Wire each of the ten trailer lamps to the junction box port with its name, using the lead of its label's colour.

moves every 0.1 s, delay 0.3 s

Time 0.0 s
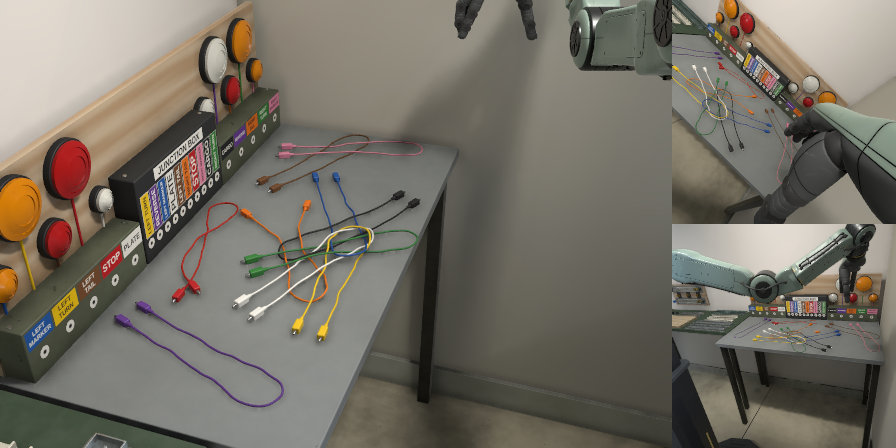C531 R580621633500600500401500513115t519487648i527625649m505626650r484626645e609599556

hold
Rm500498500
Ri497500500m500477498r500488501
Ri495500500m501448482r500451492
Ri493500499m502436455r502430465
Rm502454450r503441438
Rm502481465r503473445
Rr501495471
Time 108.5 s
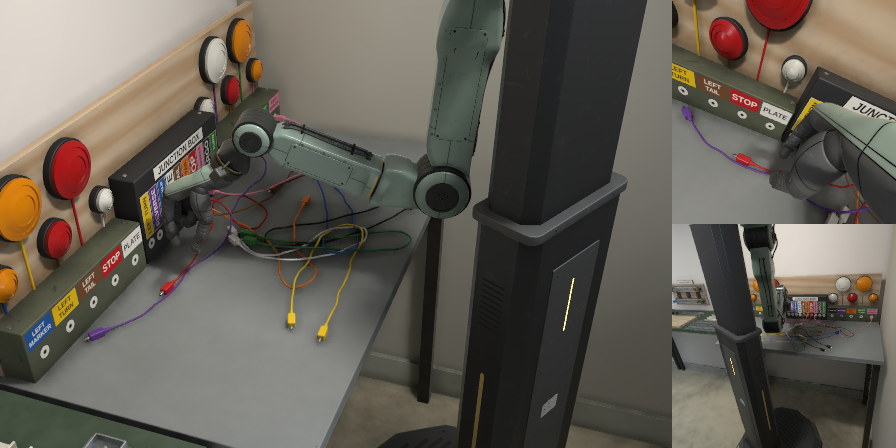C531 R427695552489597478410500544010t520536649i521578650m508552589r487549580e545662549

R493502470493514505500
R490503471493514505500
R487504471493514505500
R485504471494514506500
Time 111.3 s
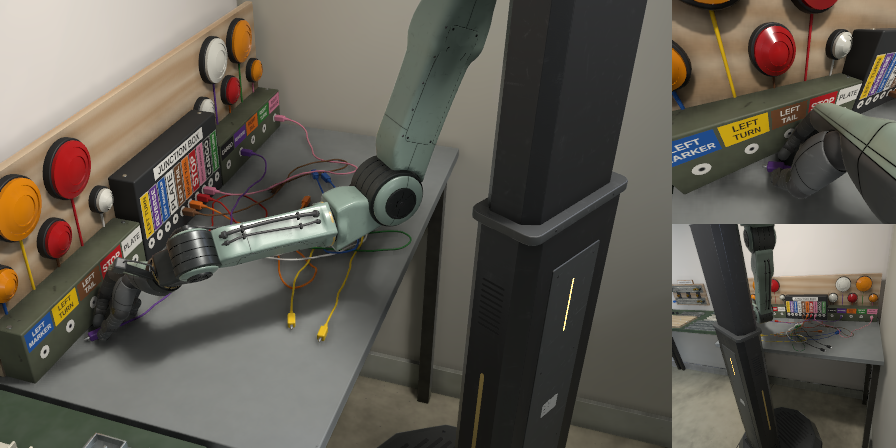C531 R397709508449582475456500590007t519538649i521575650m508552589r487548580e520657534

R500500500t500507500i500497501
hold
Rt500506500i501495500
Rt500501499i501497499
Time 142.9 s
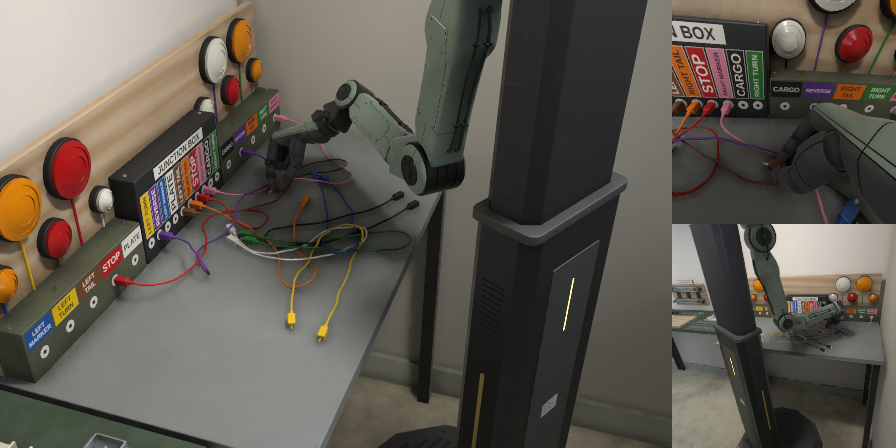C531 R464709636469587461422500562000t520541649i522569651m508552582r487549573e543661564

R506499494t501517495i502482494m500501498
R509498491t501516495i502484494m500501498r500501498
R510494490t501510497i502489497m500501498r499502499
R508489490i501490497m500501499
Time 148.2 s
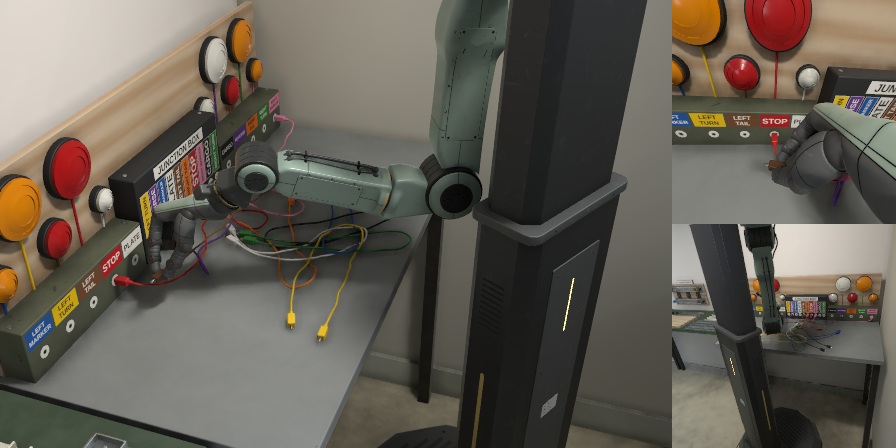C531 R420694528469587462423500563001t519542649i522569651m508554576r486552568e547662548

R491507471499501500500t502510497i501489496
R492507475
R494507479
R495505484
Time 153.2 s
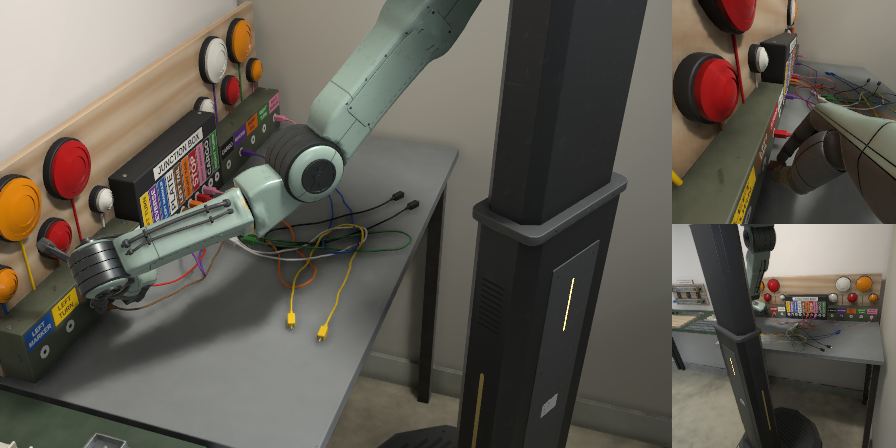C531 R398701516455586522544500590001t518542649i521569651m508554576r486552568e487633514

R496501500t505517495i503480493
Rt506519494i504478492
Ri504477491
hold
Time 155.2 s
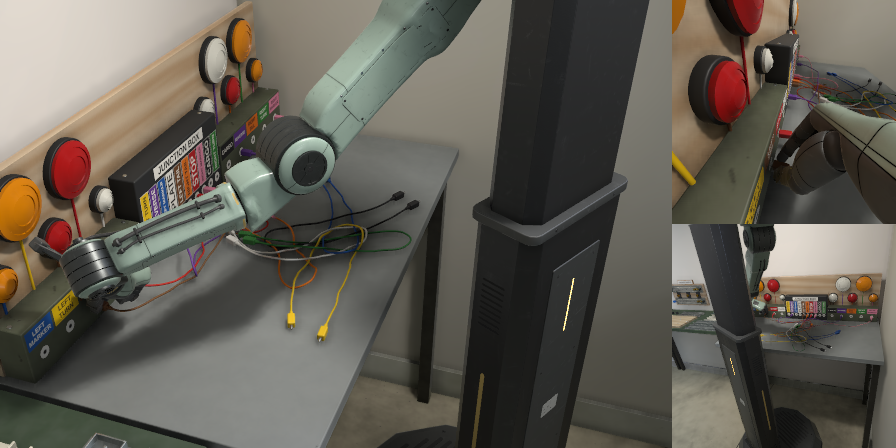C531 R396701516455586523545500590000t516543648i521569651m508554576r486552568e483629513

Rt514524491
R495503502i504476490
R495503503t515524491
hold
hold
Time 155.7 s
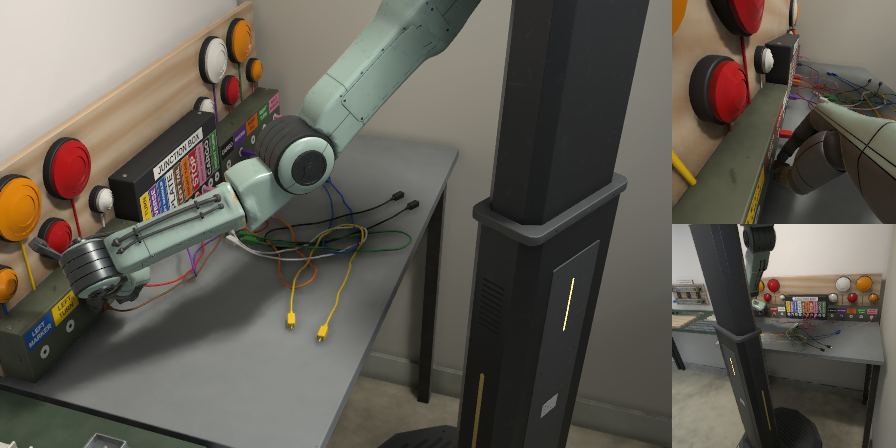C531 R396701516455586523545500590000t516543648i521569651m508554576r486552568e483629513

R495504504
hold
R494503504
R495504504
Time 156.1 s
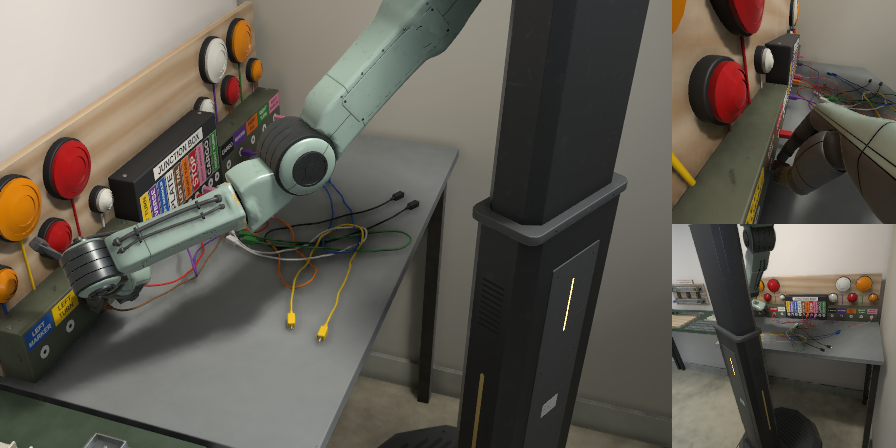C531 R396701517455586522544500590000t516543648i521569651m508554576r486552568e483629513

R495504504
hold
hold
R496503504
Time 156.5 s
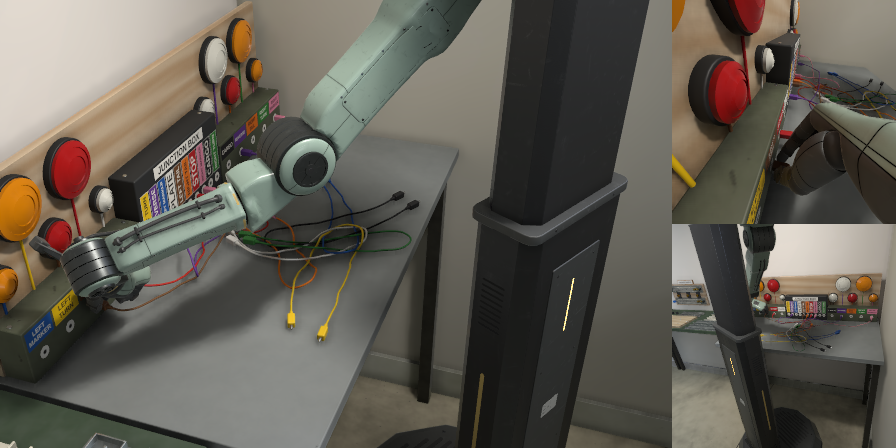C531 R396701517455586522544500590000t516542648i522569651m508554576r486552568e484630514

R495503505
R495504505500501500500
R495503505
hold
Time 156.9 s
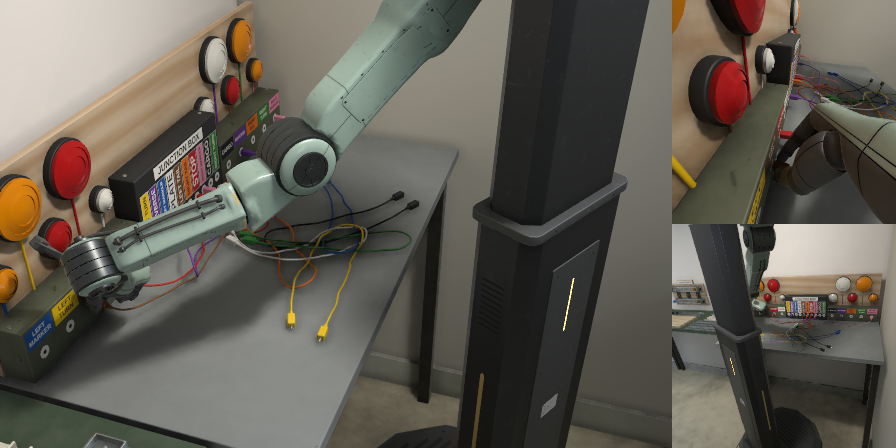C531 R395701517455586522544500590000t516542648i522568650m508554576r486552568e484630514

hold
R499502502t512519494i502482494
R502501500t504506498i500494498
R502501500t500499500i501500500
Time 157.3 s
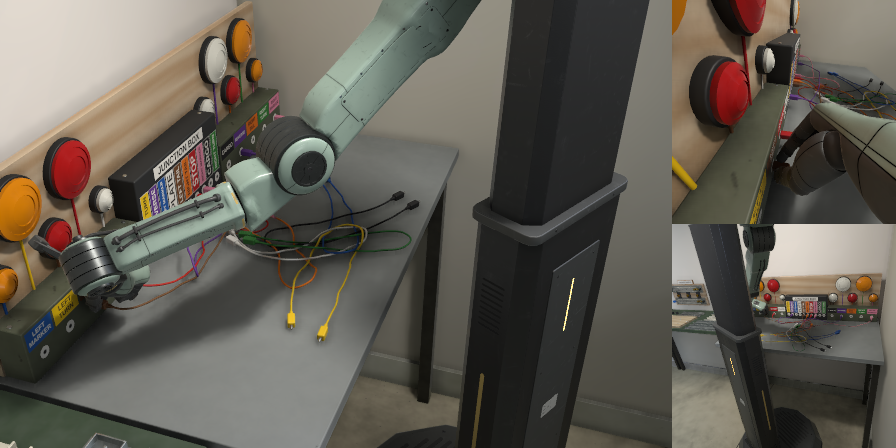C531 R395701517455586522545500590000t516543648i522568651m508554576r486552568e483629514

Ri500501500
R501499500
R501498499t501500500i500501500
R501495499t501498500i500503500
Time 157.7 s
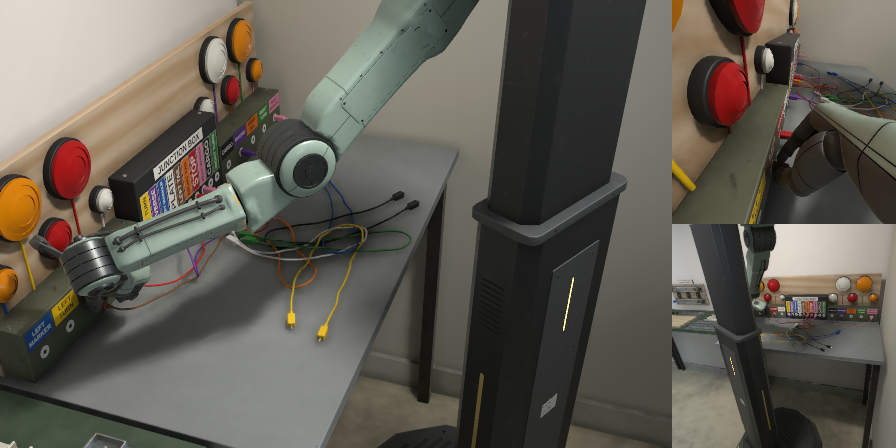C531 R395701517455586522545501589002t515540648i522570651m508554576r486552568e484630514

R502493499t501496500i500504499
R503493500t500497500m500500501r500500501
R505492500t502501500i500501500m500501504r500498505
R511489499500499500500t503498500i499503500m500498508r500499506
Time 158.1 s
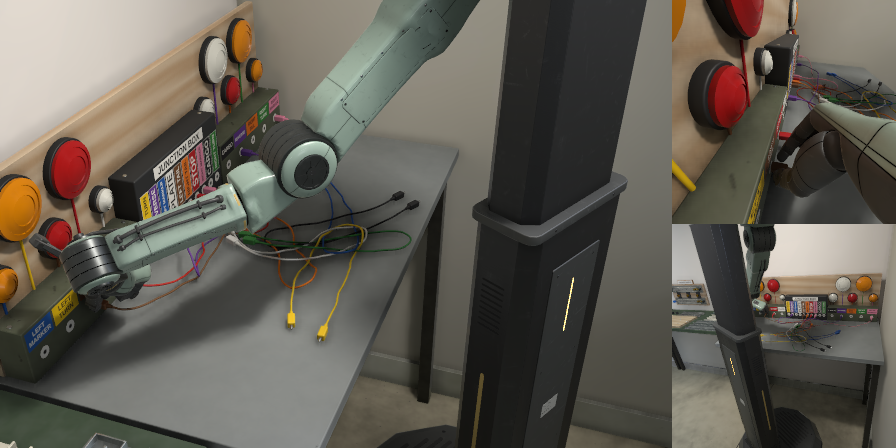C531 R396699517455586522545500589005t516539648i522572651m508554576r486552568e485631514

R517487499i499503500m500499505r500499506
R521487505500497500500m500499507r501499506
R522489511500495499500t501499500m500500507r501498505
R522493518500493499500r501498504
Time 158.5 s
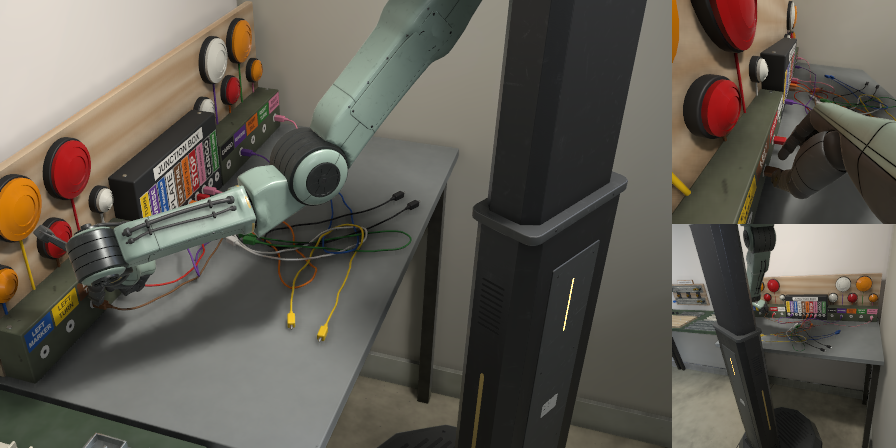C531 R399695516455586522544501590008t518537648i521576650m508553582r486551573e489635515

R520496525500491499500r500499502
R520499531500489499500
R520500537500488499500
R521500541501486499500
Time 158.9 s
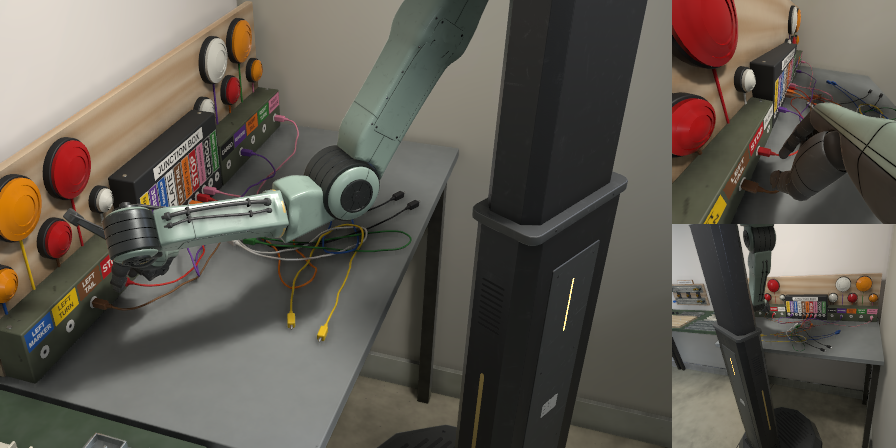C531 R409691521454587517536501593010t519535648i521578650m508552589r487548579e501646522

R523500545501485499500
R524500547500484499500
R524500548500484498500
R524501548501484498500
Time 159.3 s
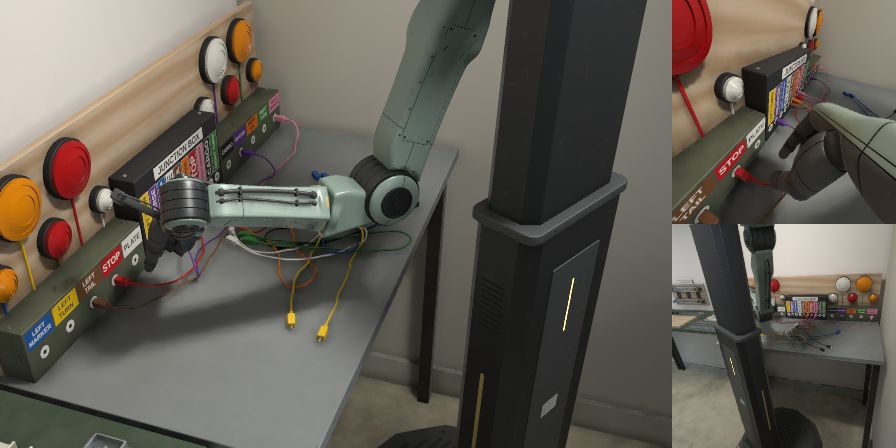C531 R419691537453588507516501599011t519535648i521578650m508553589r487548579e519656534

R523501547501484499500
R522501546501485499500
R522500543501486499500
R520500539501487499500
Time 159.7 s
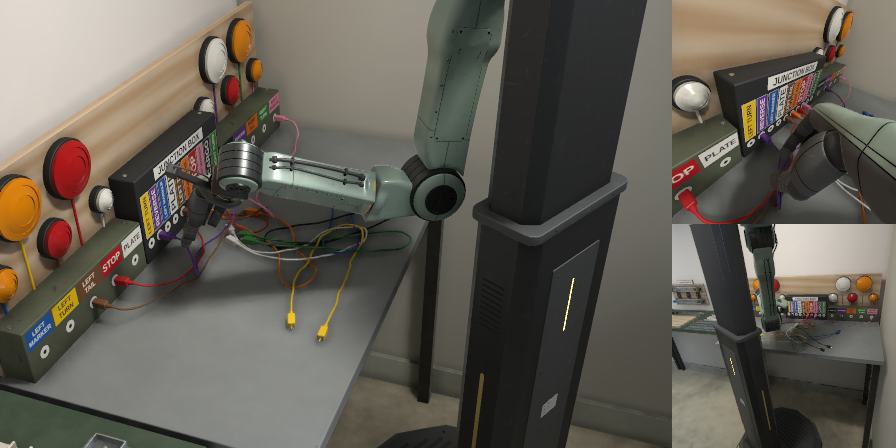C531 R430691557456590495491501600011t519535648i521578650m508553589r487548579e541662546

R518501536501487499500
R516501534502488499500
R516501533502489499500
R516500532501490499500
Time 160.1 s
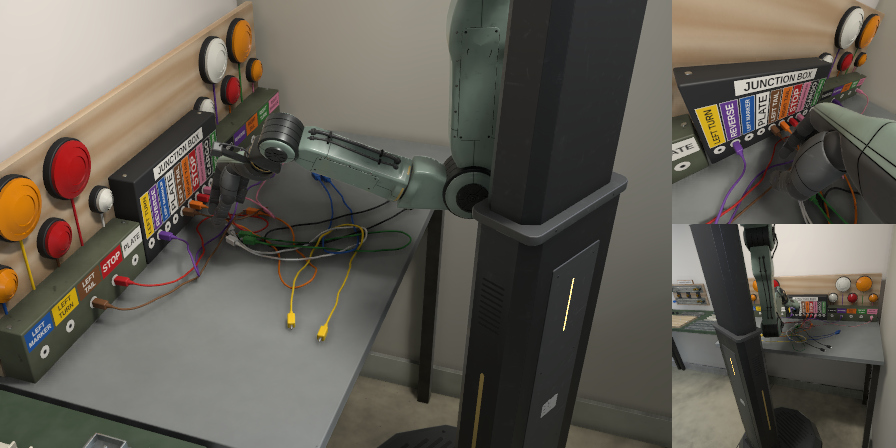C531 R440691575460591486470501595011t519535648i521578650m508553589r487548579e558662548

R516501532501490499500
R515501532501489499500
R515500532501489499500
R516500532502489499500
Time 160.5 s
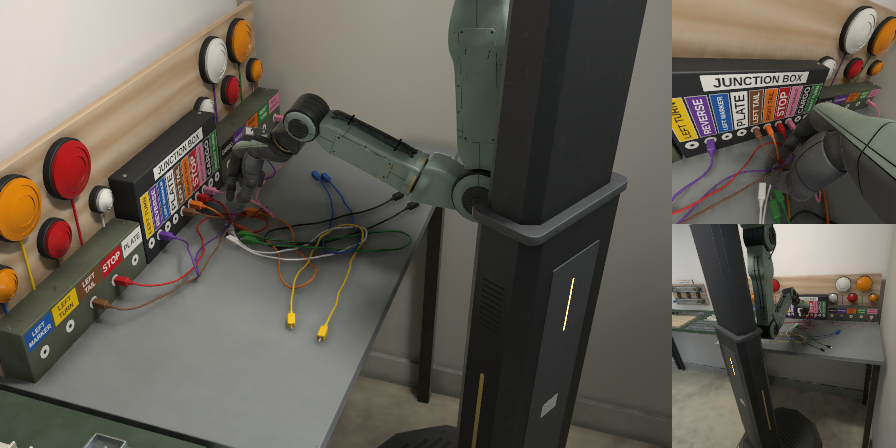C531 R448691589464591480454501589011t519535648i521578650m508553589r487548579e563661544

R516501534502488499500
R514502529501490499500
R510500521501493499500
R506501511501496499500
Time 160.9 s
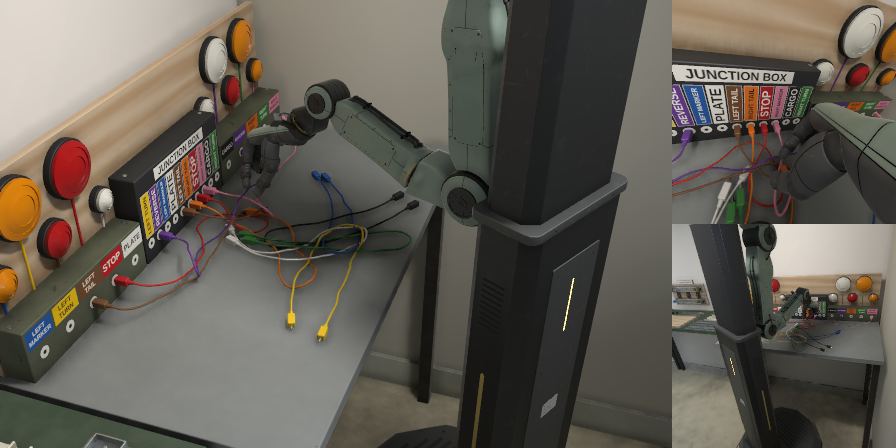C531 R455691602469592476439500579011t519535648i521578650m508553589r487548579e560661541

R502500504
hold
hold
hold
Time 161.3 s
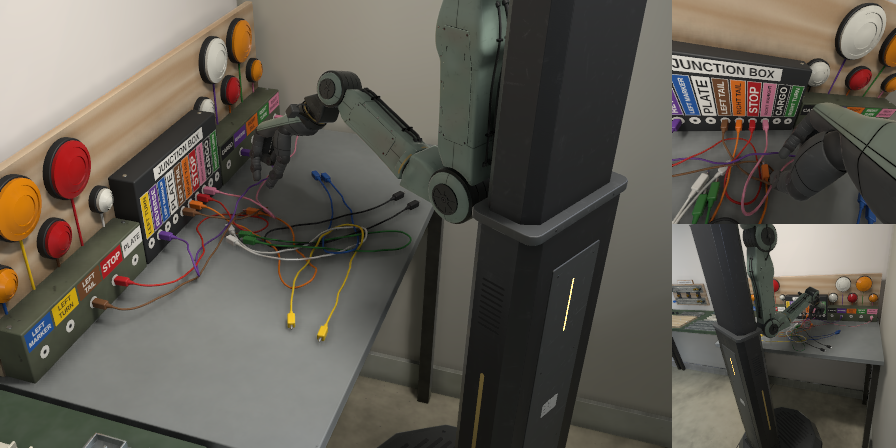C531 R460692610472592474432500573011t519535648i521578650m508553589r487548579e554662543

B500500501
B498500506
B493500516
B488500528
R501499498 B484499539
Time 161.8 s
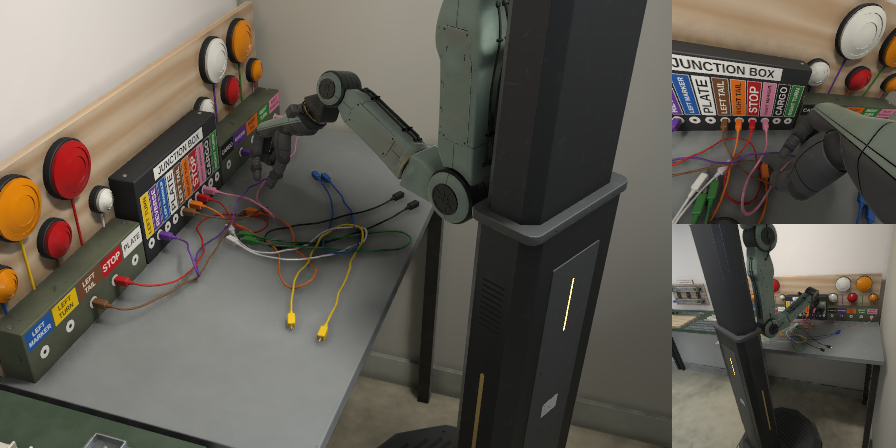C531 R460692610472593474432500573011t519535648i521578650m508553589r487548579e554662543

B481499548
B479499553
B477499557
R500500500 B475499561
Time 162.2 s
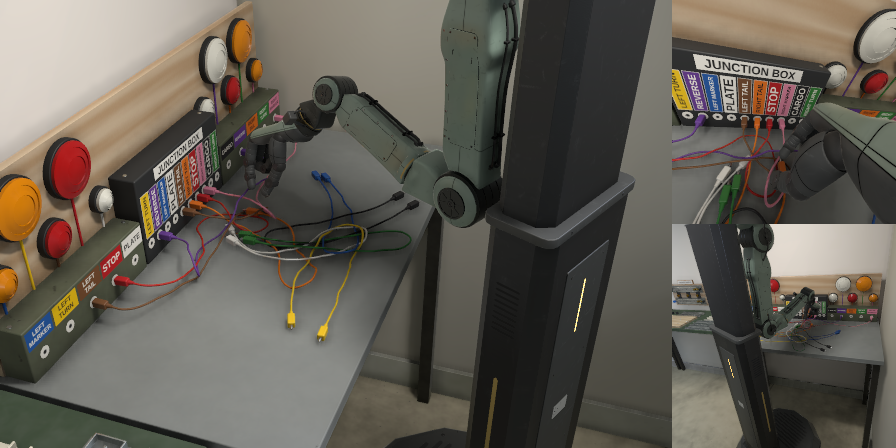C531 R457692598475593472426500567011t519535648i521578650m508553589r487548579e557662539

B475499561
B476499559
B478499554
B481499548
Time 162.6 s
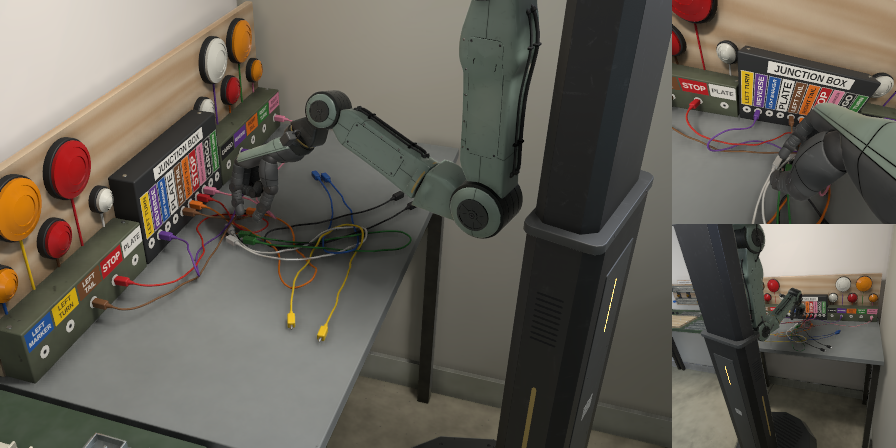C531 R455692572480593468416500554011t519535648i521578650m508553589r487548579e564662531

B484499539
B488499528
B493500517
R499500502
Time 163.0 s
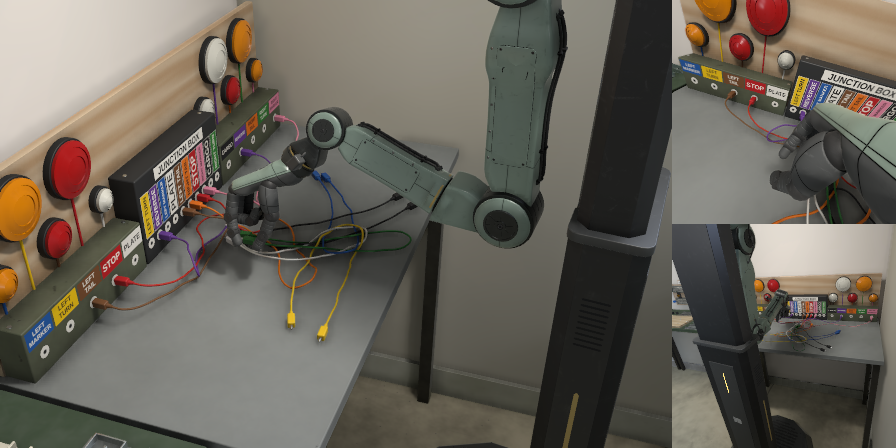C531 R458692547485593465408500539011t519535648i521578650m508553589r487548579e571662525

hold
hold
hold
hold
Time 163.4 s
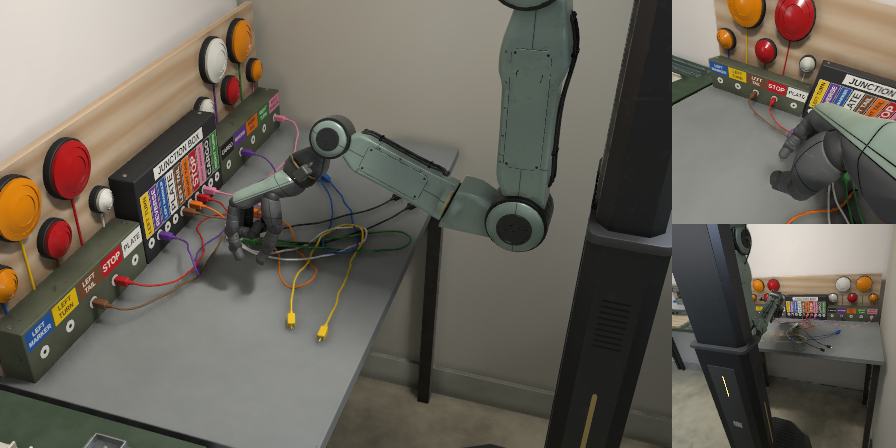C531 R460691538487593465406500533011t519535648i521578650m508553589r487548579e574662523

hold
hold
hold
R500500501500502500500
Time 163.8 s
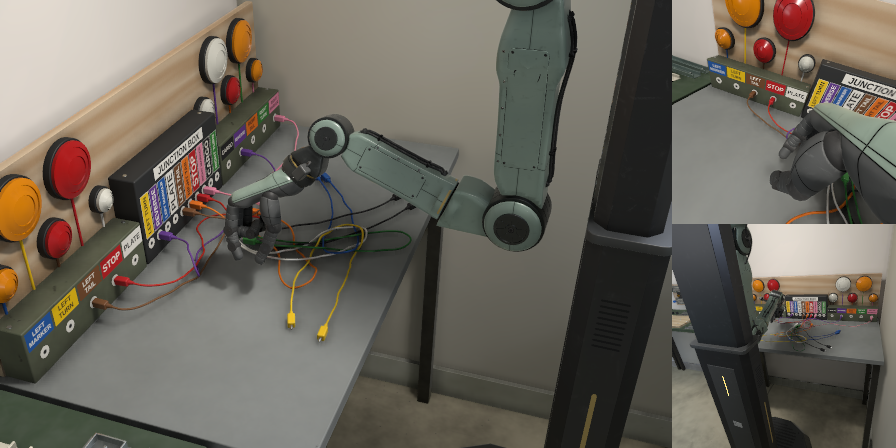C531 R459692539487593464406500534011t519535648i521578650m508553589r487548579e574662523

R500501503500504500500
R501501505501508500500
R501502507502511499500
R500502509502514499500
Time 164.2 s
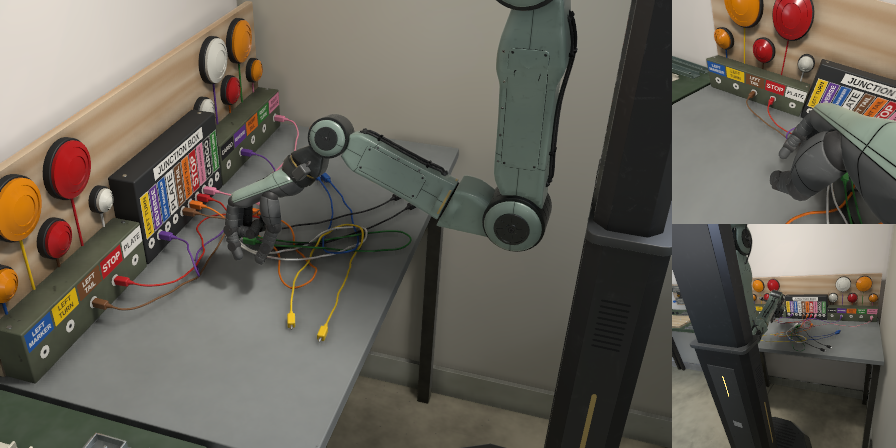C531 R459692539487593464406500535011t519535648i521578650m508553589r487548579e574662523

R500503510502516499500
R500504510502517499500
R500504510502517499500
R500503510502517499500
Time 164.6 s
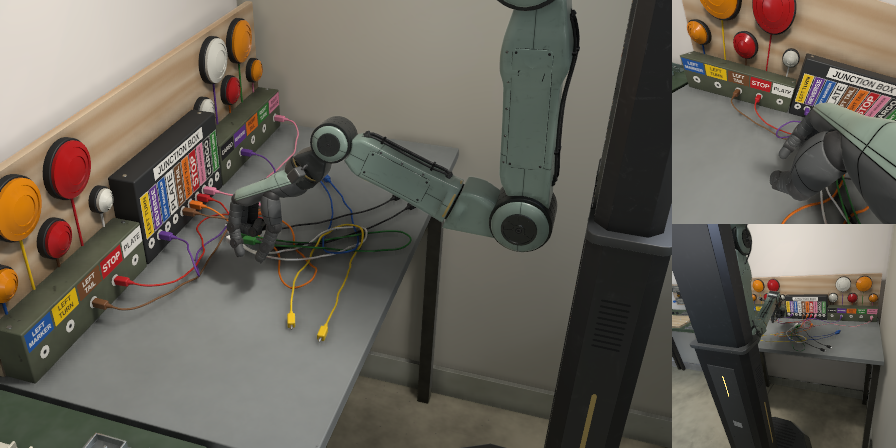C531 R459692542483593469413500549011t519535648i521578650m508553589r487548579e577662522

R500502511502517499500
R500502511501517499500
R500501510501517499500
R500501510502516498500
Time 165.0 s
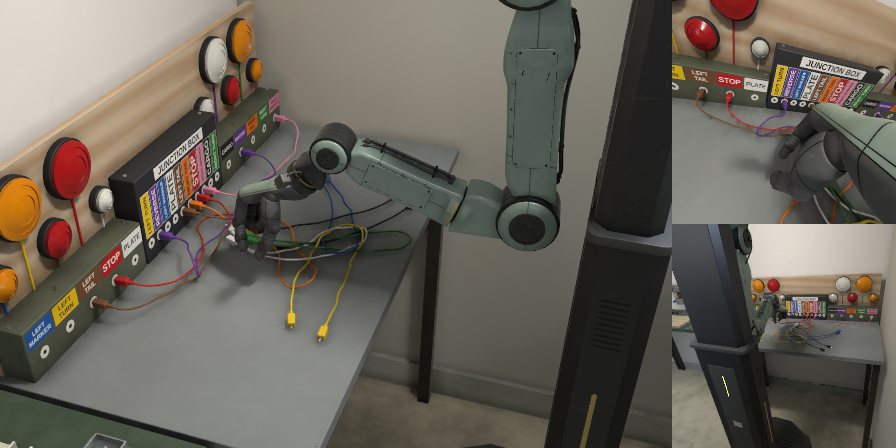C531 R459694547477594476429500570011t519535648i521578650m508553589r487548579e578662523

R500501511502516498500
R499502511501517498500
R499502510501517498500
R499502510501517498500
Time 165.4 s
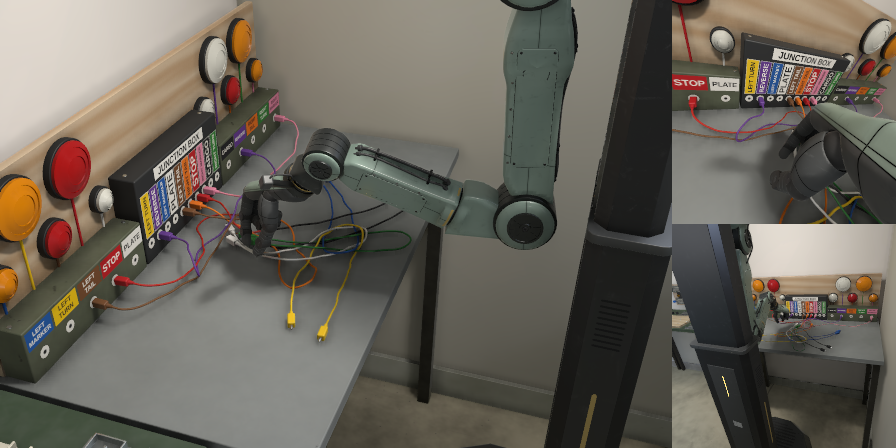C531 R459695552473595484449500586011t519535648i521578650m508553589r487548579e576662524

R499501511501517498500
R499502510500517497500
R499503510500517497500
R499505511501516498500
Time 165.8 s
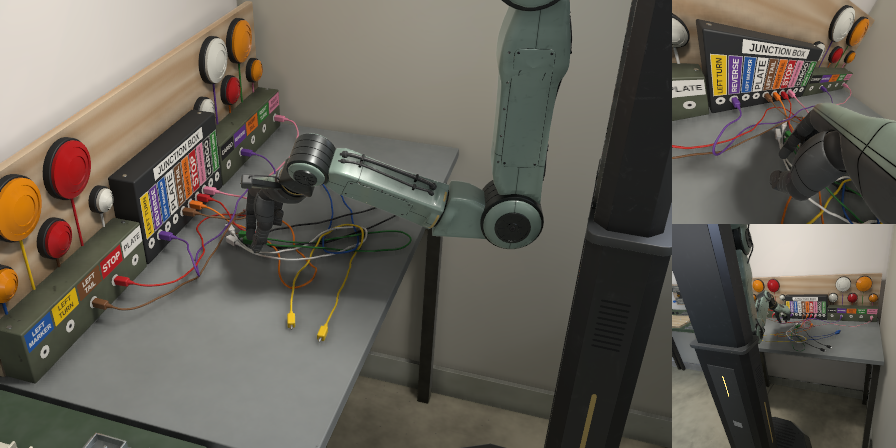C531 R459695557473596492473500596011t519535648i521578650m508553589r487548579e570662525

R499506511501516498500
R499505510500517498500
R500505510500516497500
R499505510500515497500
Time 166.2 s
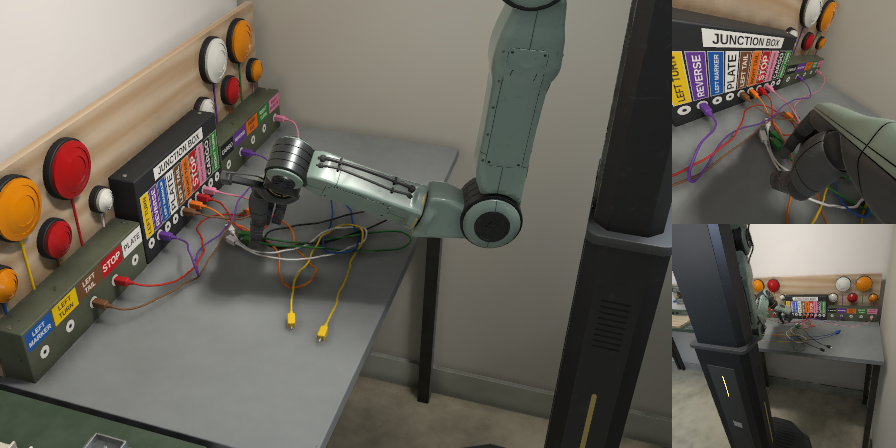C531 R459697562475597500498500600011t519535648i521578650m508553589r487548579e562662526

R499504509500513498500
R500503506499509499500
R500502503499505499500
R500500502500502500500
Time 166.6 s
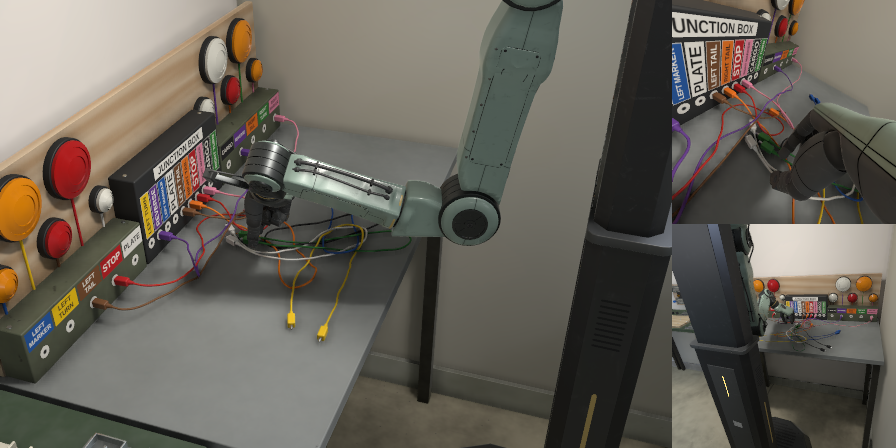C531 R459699567479598505522500597011t519535648i521578650m508553589r487548579e553661527

R500500501
hold
hold
R498503500500502499500t500501500i500498500
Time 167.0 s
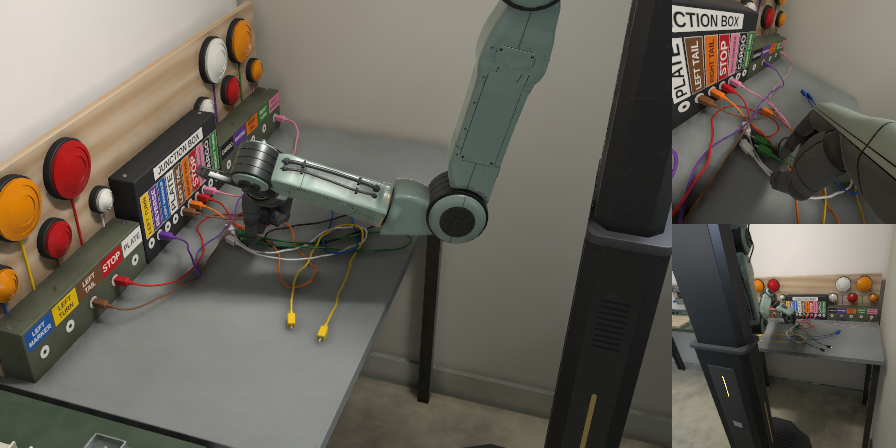C531 R459700569480598506531500595011t519535648i521578650m508553589r487548579e549661527

R497506500500504498500t500504500i500495500
R496510501499505497500t500503500i500496499
R495514501499505497500t500500501i500498500
R496514501t500502500i500499500
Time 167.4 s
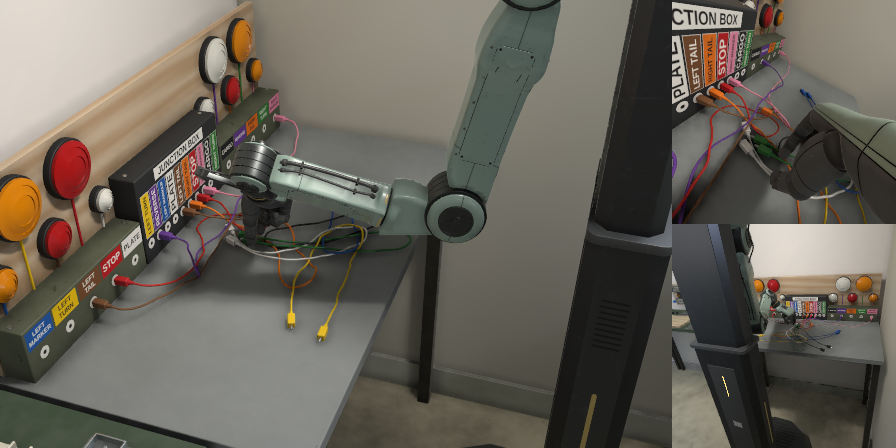C531 R459701569481598507533500594010t519536648i521577650m508553589r487548579e548660527

R499512500i500497499
R501508500t500502500i500499500
R501505500
R500503500
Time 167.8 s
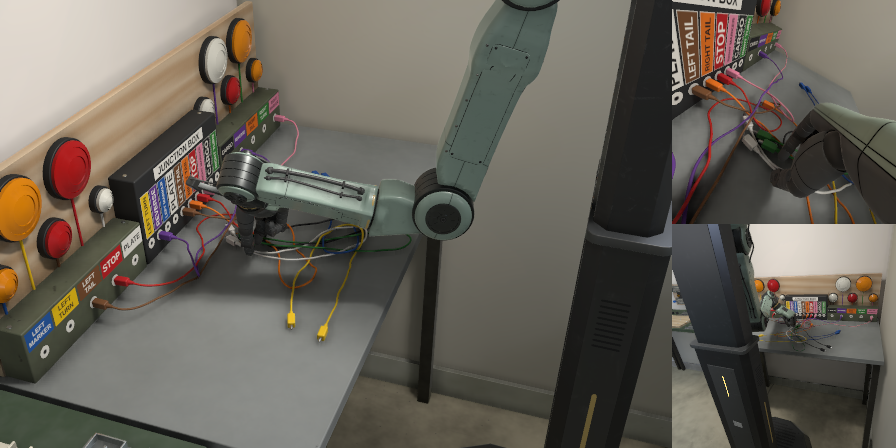C531 R457707570485599507538500592005t519538649i521573650m508553589r487548579e544659528

hold
hold
Rt500502500i500498500
Rt500506500i501495500
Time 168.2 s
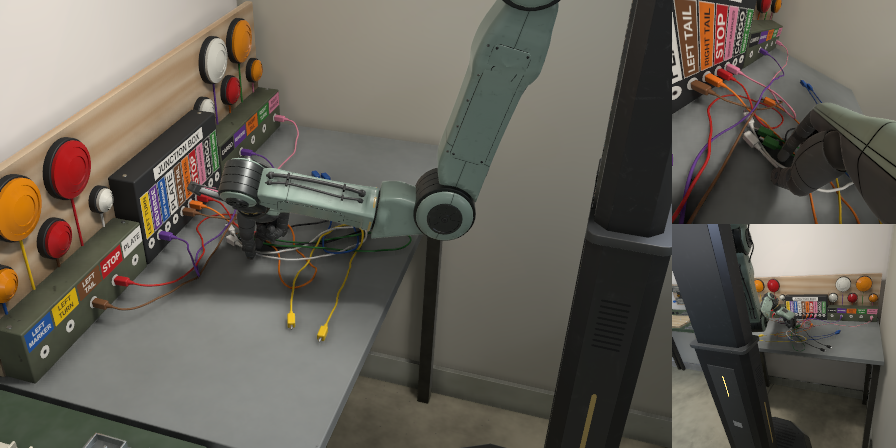C531 R457709570484599507538500592004t519539649i521573650m508553589r487548579e544659528

R500500500i501495500
Rt500506500i501494500
Rt500505500i500495500
Rt500505500i501494500
Rt500506500i501494499
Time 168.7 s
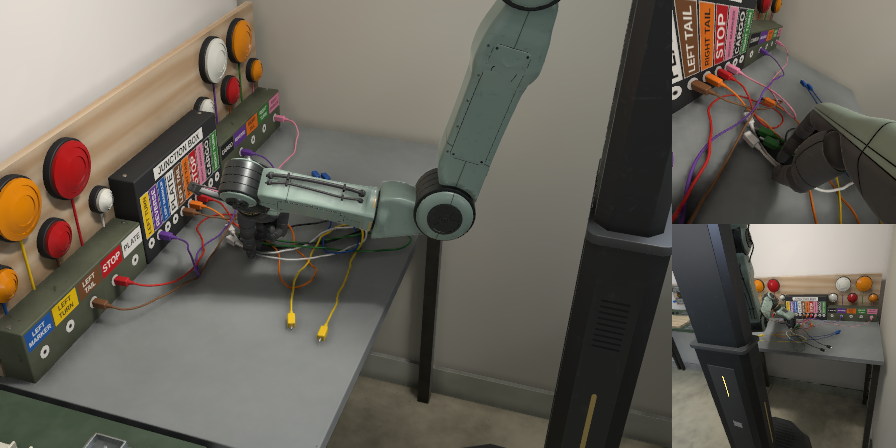C531 R457709570484599507538500592000t520544649i522569650m508553589r487548579e544659528

Rt500507499i501494498
Rt500504498i500497499
R500501500t501508497i501493498m500500498r500500499
Rt501511496i502489497m500500496r500500496
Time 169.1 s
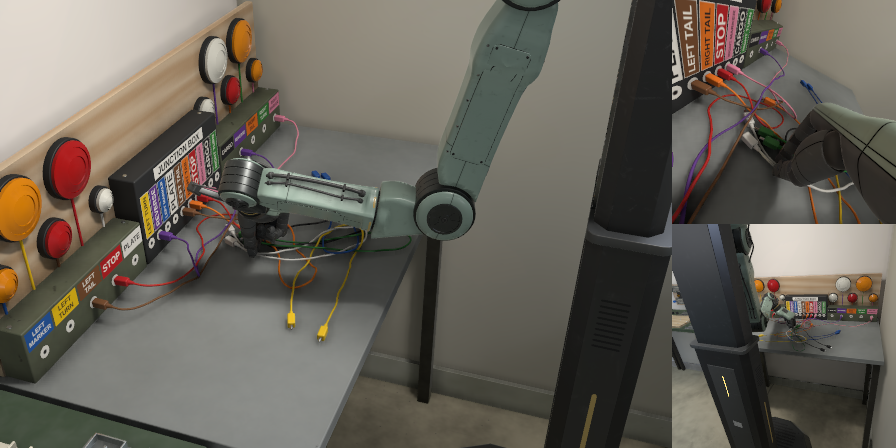C531 R457709570484599507538500592000t520549650i522564651m508553589r487548579e544659528

R501500498500498499500t501512496i502487496
R502500495499495499500m500500496r500500496
R504500491499491498500t502513496m500500496r500500497
R505499488499488497500m500500496r500500497
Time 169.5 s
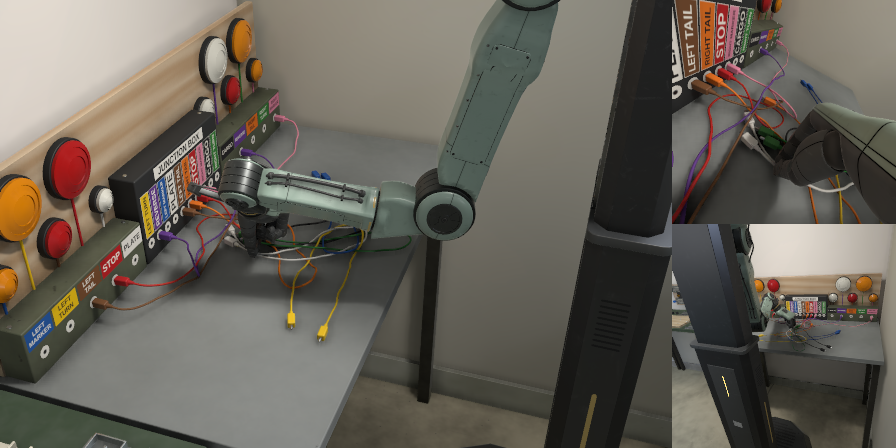C531 R457709570484599507538500592000t519549649i522563651m508553587r487548578e544659528

R506499486499486497500m500500496r500501497
R505500486500484497500i502488496m500500496r500501497
R505500486500484497500m500500496r500501497
R504500485499484497500m500500497r500501497
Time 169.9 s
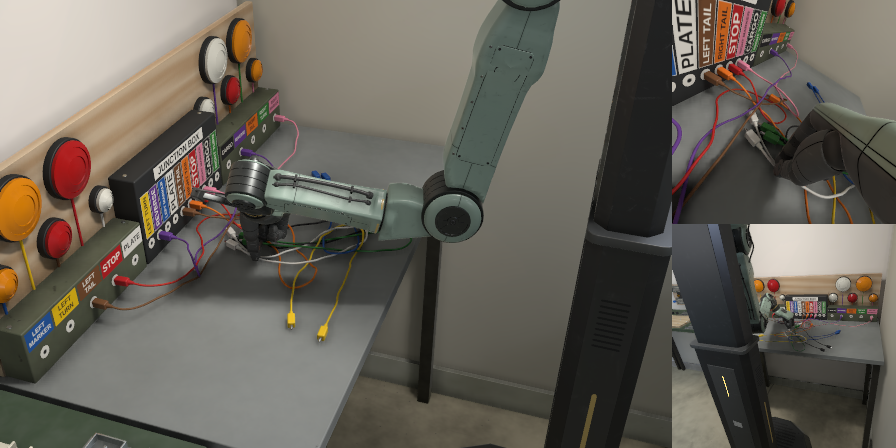C531 R459709566487599504527500596000t518549649i522562650m508553582r487549573e548660527

R503500485499483498500m500501498
R504500485500483498500m500501498r500501498
R504499485500483498500m500501499r500502499
R503500485500483499500
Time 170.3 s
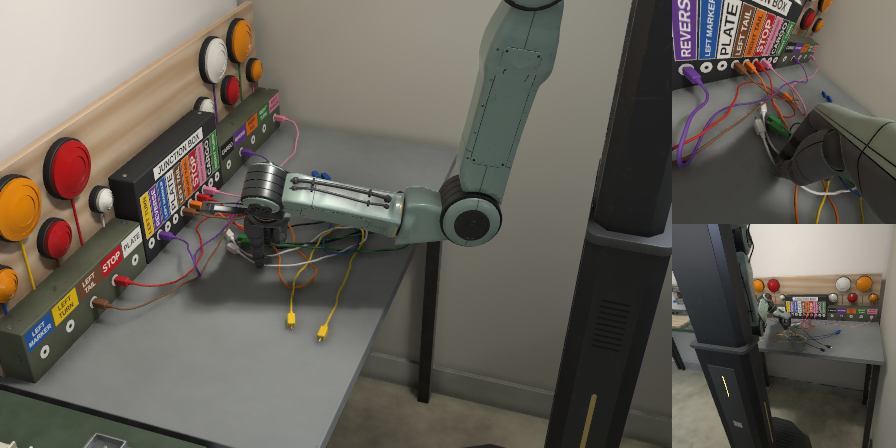C531 R461709559491600500502500600000t518549649i522562650m508553577r487550569e555661526

R503500486500483499500
R504500486500483499500
R503500485500483499500
R503500485500483499500
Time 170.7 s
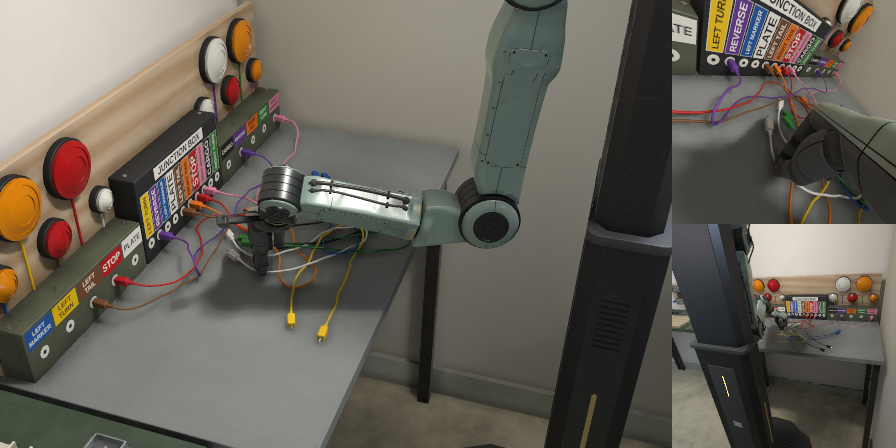C531 R462709552494600499476500597000t518549649i522562650m508554576r487552567e562662525

R503500486500483500500
R503500486500483500500
R503501486500483499500
R502500488500485500500
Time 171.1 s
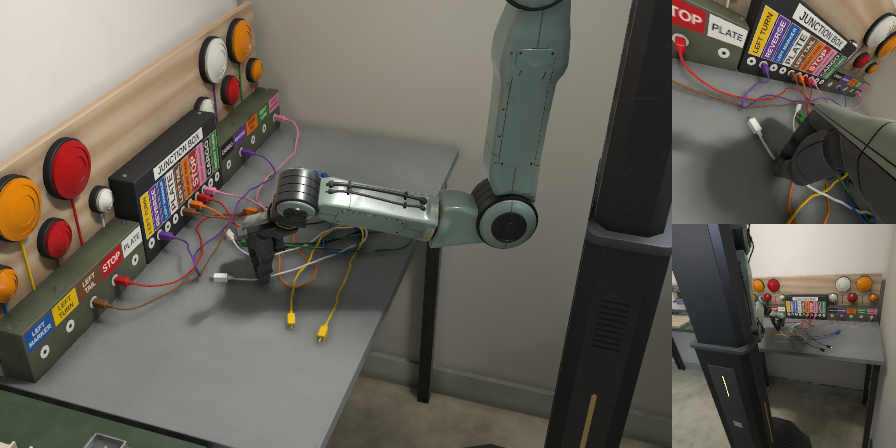C531 R463709546497600498452500588000t518549649i522562650m508554576r487552567e569662526

R502500491500489500500
R502500494500493500500i502489496
R501500497499496500500t502507497i501494498m500499503r500498503
R500500499t501495499i499507501m500499507r500497508
